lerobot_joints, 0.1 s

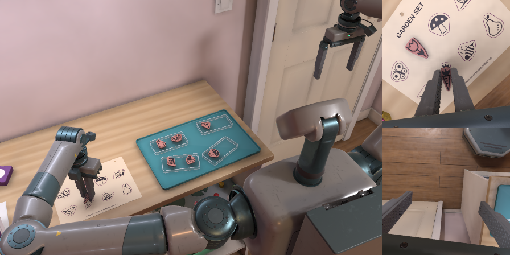R joints -8 135 23 107 135 -86 29, 455 -394 317, 0 0 -100, 0 100 0, 128. L joints 108 83 -105 114 -87 92 -4, 464 517 45, 0 0 -100, -56 -83 0, 19. Torso joints 580. Base. Camera -389 473 1073, 68 -27 -68, -37 -93 0
{"right_j1.pos": -8.3, "right_j2.pos": 134.5, "right_j3.pos": 23.2, "right_j4.pos": 107.4, "right_j5.pos": 134.9, "right_j6.pos": -85.9, "right_j7.pos": 28.7, "right_grip.pos": 100, "left_j1.pos": 107.7, "left_j2.pos": 82.5, "left_j3.pos": -104.8, "left_j4.pos": 113.5, "left_j5.pos": -86.9, "left_j6.pos": 91.5, "left_j7.pos": -3.6, "left_grip.pos": 15, "t1.pos": 579.6, "forward.pos": 0.0, "left.pos": 0.0, "turn_left.pos": 0.0}

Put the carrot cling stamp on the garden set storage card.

{"right_j1.pos": -8.3, "right_j2.pos": 134.5, "right_j3.pos": 23.2, "right_j4.pos": 107.4, "right_j5.pos": 135.0, "right_j6.pos": -85.9, "right_j7.pos": 28.7, "right_grip.pos": 100, "left_j1.pos": 106.9, "left_j2.pos": 82.6, "left_j3.pos": -105.2, "left_j4.pos": 113.6, "left_j5.pos": -87.4, "left_j6.pos": 90.5, "left_j7.pos": -3.6, "left_grip.pos": 7, "t1.pos": 579.5, "forward.pos": 0.0, "left.pos": 0.0, "turn_left.pos": 0.0}
